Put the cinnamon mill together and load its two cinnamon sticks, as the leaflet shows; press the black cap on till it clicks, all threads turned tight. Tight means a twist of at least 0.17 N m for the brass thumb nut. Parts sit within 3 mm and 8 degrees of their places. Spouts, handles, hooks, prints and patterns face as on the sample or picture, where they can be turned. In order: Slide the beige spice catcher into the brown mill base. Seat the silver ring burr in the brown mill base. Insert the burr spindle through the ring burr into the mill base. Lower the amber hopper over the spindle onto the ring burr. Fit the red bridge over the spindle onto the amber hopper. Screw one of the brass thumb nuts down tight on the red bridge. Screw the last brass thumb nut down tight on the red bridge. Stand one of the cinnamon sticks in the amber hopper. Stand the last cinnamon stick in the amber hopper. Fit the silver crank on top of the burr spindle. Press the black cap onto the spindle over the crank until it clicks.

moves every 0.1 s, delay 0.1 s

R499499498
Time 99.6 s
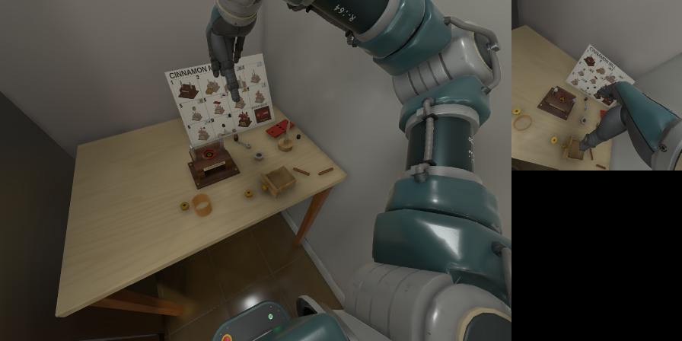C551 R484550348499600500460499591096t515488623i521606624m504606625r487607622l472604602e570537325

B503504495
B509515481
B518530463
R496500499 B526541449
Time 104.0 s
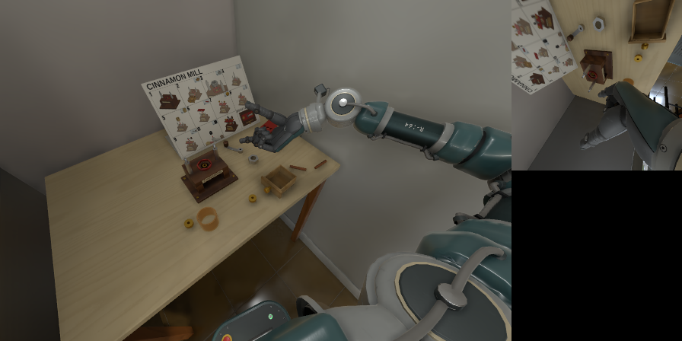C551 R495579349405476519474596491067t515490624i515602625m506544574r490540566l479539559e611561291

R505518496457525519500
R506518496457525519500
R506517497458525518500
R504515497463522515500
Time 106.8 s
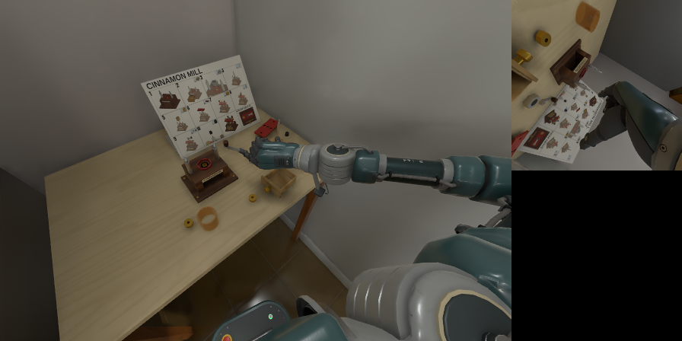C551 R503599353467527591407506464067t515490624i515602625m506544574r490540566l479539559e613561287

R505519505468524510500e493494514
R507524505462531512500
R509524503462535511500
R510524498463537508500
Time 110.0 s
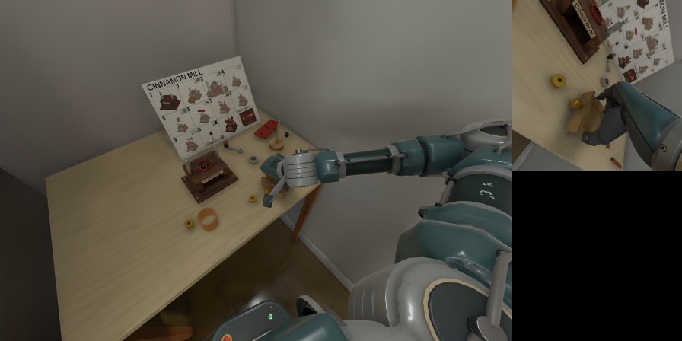C551 R517634347524594524431499572053t515502624i515594627m506544574r490540566l479539559e600562307

Rt500508501i500495501m500500498r500500498l500500499
Rt501516500i500486502m500500497r500500497l501500497
R499499499t501518499i500484502m500500497r500500497
Rt501518499m500500497r500500497l501501497
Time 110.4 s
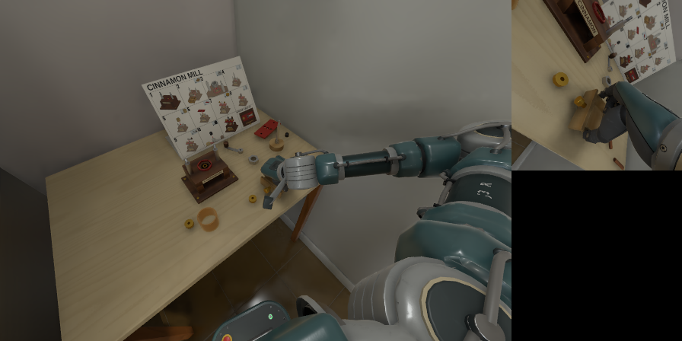C551 R517635347524594524431499572049t515506625i515596627m506544572r490540564l479539558e600562307

Rt501518499i500486502m500500497r500500497
Rm500500497r500500497l500500498
R498495498500499500500m500500497r500500497l500500498
R495491497500497500500
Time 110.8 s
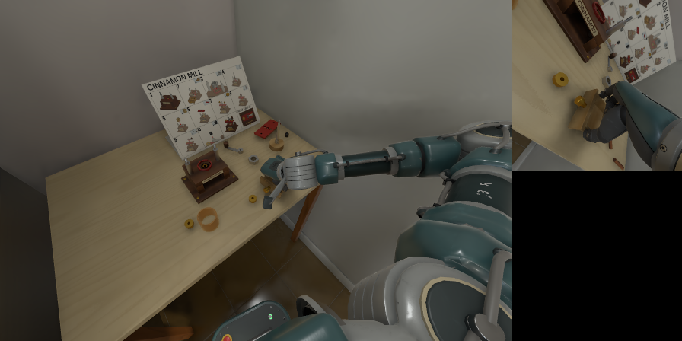C551 R517635347524594524431499572048t515507625i515596627m506544569r490540561l479540555e600562307

R488483494500490500500m500500497r500501497l500501498
R479476490499483501500
R468470486498474501500t500517499m500500497
R460467483497467502500m500501498r499501499l500501499
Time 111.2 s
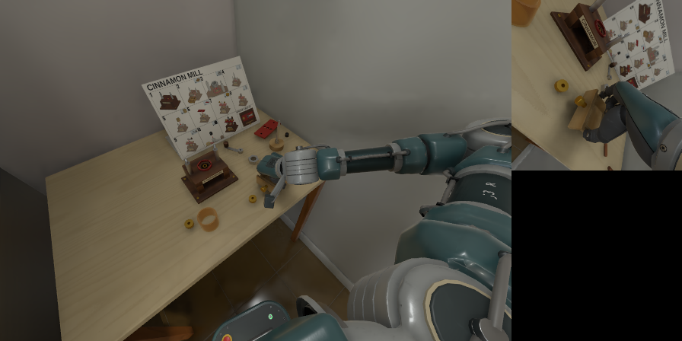C551 R511627344519594527419500559048t515507625i515596627m506544565r490541557l479540552e600559307

R455466481497462502500e489483510
R454465481497461502500
R454468482497461501500r500502499
R456472482496462500500
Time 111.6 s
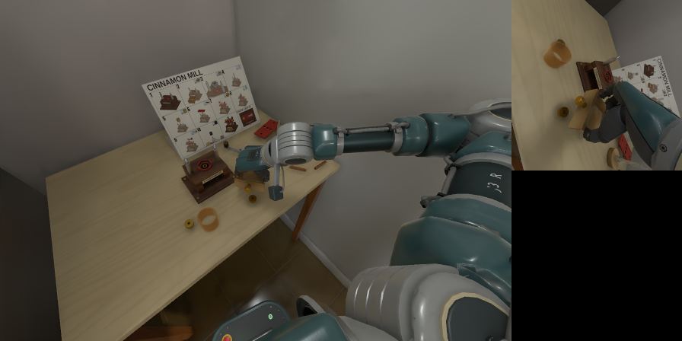C551 R495616338505596529401500517049t515507625i515596627m506545563r490542557l478541551e596554311

R462486485496464500500
R470504488497468500500
R482526492498475500500
R492540495498481500500e486518511
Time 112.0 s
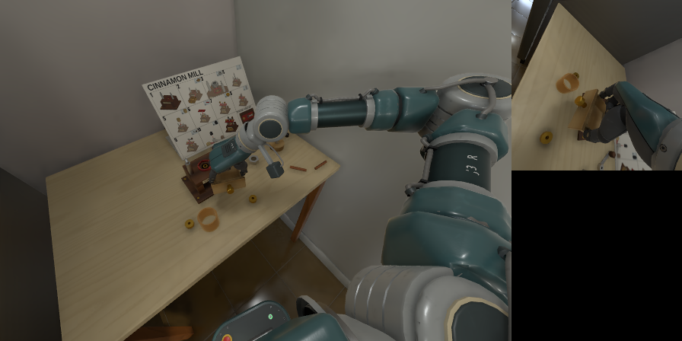C551 R479610332492597524405500468049t515507625i515596627m506545563r490543556l478541551e584550320

R498543497499488500500e492517507
R499537498500493500500
R499524498
R500512498500499500500
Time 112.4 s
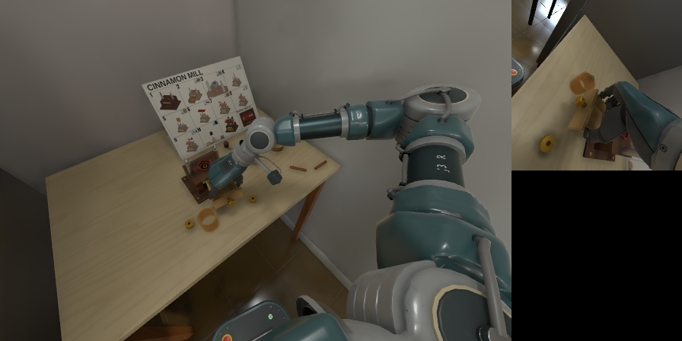C551 R477626331488597520413500450049t515507625i515596627m506545563r490543556l478541551e579557323

R500504499
R500502499
hold
hold
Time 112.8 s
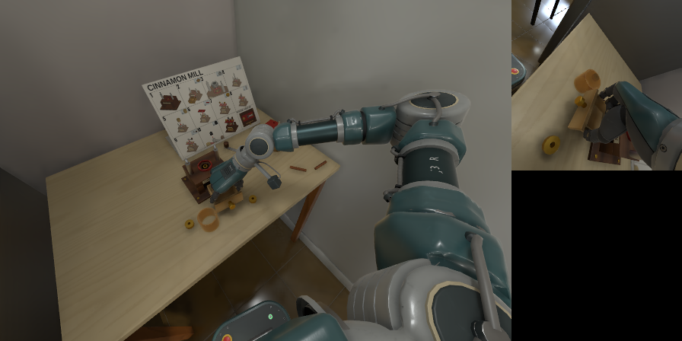C551 R477629331488597520414499449049t515507625i515596627m506545563r490543556l478541551e578559324

R499500498
hold
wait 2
R499500500
R498501501
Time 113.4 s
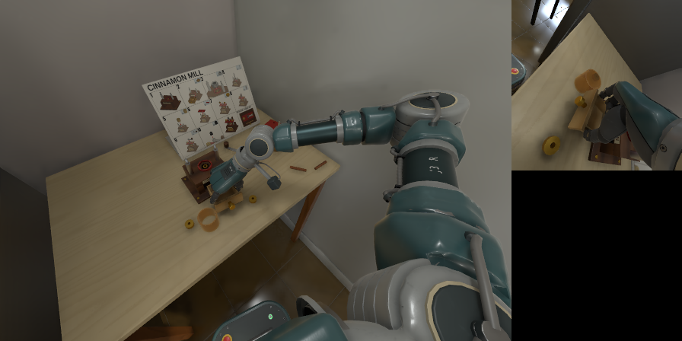C551 R477630331488597520414500449049t515507625i515596627m506545563r490543556l478541551e578559324

R497502502
R495503502501500500500
R493502502
R492502502
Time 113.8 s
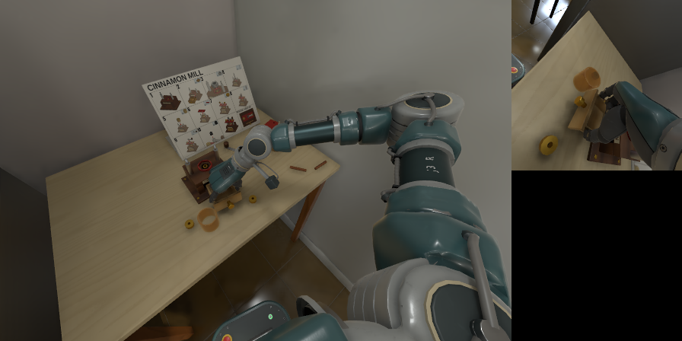C551 R475631332488597521414500449049t515507625i515596627m506545563r490543556l478541551e576559325

R492500503501500501500
R493500503501499501500
R496500503502496501500
R499501504503493501500
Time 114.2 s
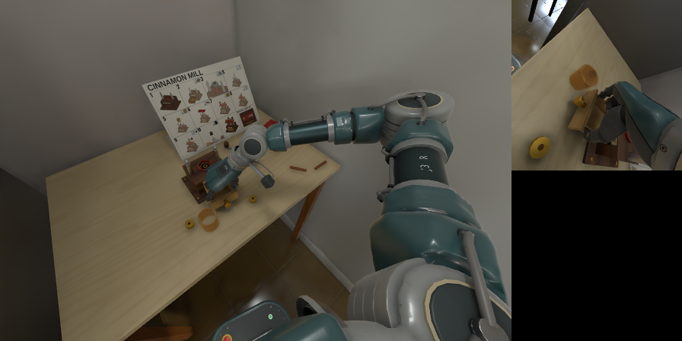C551 R472631334487597521414500448049t515507625i515596627m506545563r490543556l478541551e575560326

R501501504503491502500
R502501504503492503500
R501500504503494503500
R500500503503496502500
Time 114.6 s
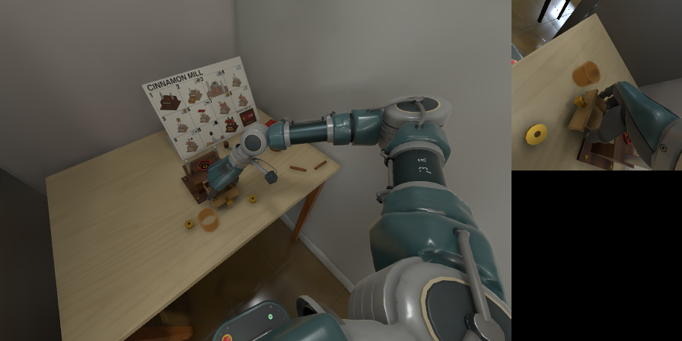C551 R473632337481595524421499439049t515507625i515596627m506545563r490543556l478541551e575563325

R499500501
hold
hold
R498500500501500501500
R497500502502500501500
